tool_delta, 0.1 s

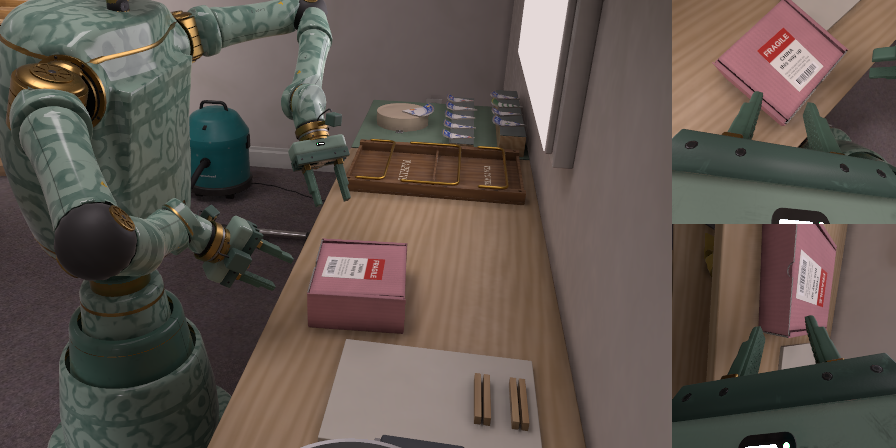R -104 617 1019, 75 59 31, 54 -81 22, 50. L -6 555 1200, 28 76 -59, -91 3 -40, 50. Base. Camera 726, 0 46 89, 100 0 0

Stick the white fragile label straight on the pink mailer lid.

done
